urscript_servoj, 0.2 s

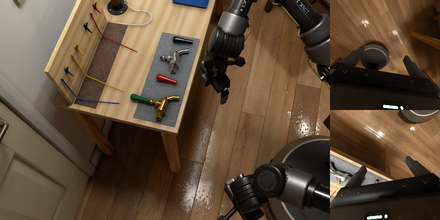R joints -18 124 9 128 -60 17 141, 361 -470 81, 0 0 -100, 0 100 0, 110. L joints 130 -18 -128 75 -47 49 -171, 522 -79 142, 0 0 -100, 0 -100 0, 110. Torso joints 548. Camera 711 5 1231, -13 -39 -91, -87 48 -8
servoj([-0.3191, 2.1620, 0.1557, 2.2386, -1.0492, 0.3035, 2.4612]) # right
rq_move(0) # right
servoj([2.2710, -0.3152, -2.2398, 1.3058, -0.8154, 0.8582, -2.9821]) # left
rq_move(0) # left
set_torso([0.548])

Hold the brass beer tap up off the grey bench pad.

servoj([-0.4098, 2.2054, 0.1980, 2.1119, -1.0074, 0.3437, 2.2857]) # right
rq_move(90) # right
servoj([2.2686, -0.3160, -2.2421, 1.3029, -0.8146, 0.8592, -2.9838]) # left
